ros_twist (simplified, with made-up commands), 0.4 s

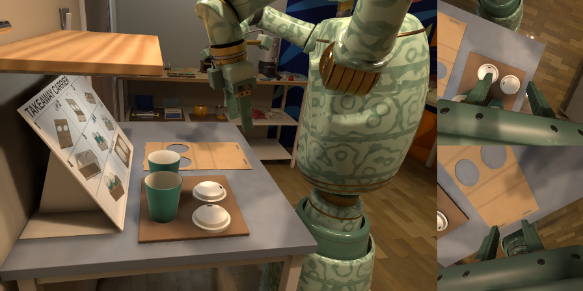R 391 40 180, 0 0 -100, 12 -99 0, 41. L 301 359 236, -23 -15 -96, -55 84 0, 62. Base. Camera 211 959 437, 19 -89 -40, -97 -24 8

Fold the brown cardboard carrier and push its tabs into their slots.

right_twist: {linear: {x: 0.089, y: 0.063, z: -0.113}, angular: {x: -0.01, y: 0.01, z: 0.27}}
right_gripper: {position: 0.041}
left_twist: {linear: {x: 0.025, y: -0.198, z: -0.164}, angular: {x: -0.47, y: 0.40, z: 1.23}}
left_gripper: {position: 0.062}
cmd_vel: {linear: {x: 0.000, y: 0.000}, angular: {z: 0.000}}
